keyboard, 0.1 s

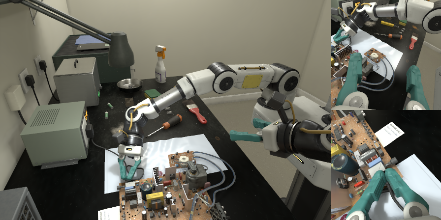R -125 509 492, -11 61 -78, -99 0 14, 0. L 189 304 437, -54 36 76, 81 -1 58, 72. Camera 543, -1 49 87, 100 2 0

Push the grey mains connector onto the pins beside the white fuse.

R> r4
